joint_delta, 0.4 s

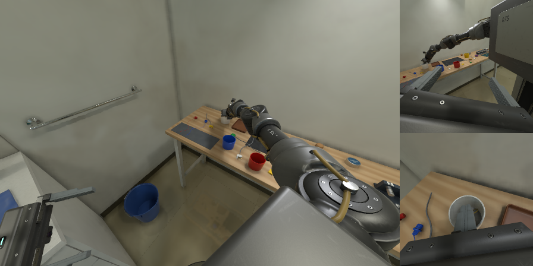R joints 78 43 -115 22 -20 2 -58, 738 -737 66, 66 -43 -62, -55 -84 0, 0. L joints 35 37 -14 133 -64 30 -124, 345 89 287, -24 -97 -9, -91 26 -32, 110. Torso joints 700. Camera 121 -50 607, 64 -45 -63, -58 -82 0

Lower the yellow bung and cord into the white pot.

R491491500480505510501502
